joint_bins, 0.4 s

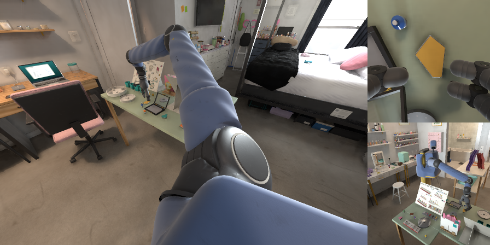R joints -58 127 26 59 -67 34 131, 785 -845 849, 0 -1 -100, 78 -62 0, 49, tips 0 -37 160, 15 35 162, -15 35 162. Torso joints 549. Base. Head -66 39. Camera 91 -87 1375, 32 -71 -64, -91 -41 0

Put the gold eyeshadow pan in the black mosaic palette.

121 128 132 129 134 126 133 83 128 128 128 128 128 128 128 128 128 128 128 128 128 128 128
